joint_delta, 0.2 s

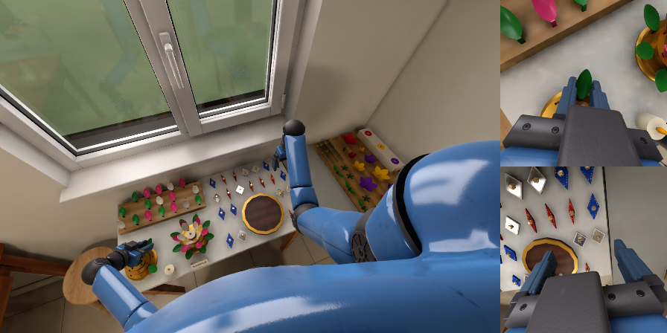R joints 16 18 90 0 -108 -16, 523 -341 964, 0 0 -100, 0 -100 0, 94. L joints 39 -6 88 34 -77 -85, 413 333 824, 42 -35 -83, -64 -77 0, 24. Torso joints 791. Base. Camera 97 -23 1705, 52 -18 -83, -33 -94 0

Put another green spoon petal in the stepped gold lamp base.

L500501497500502499498
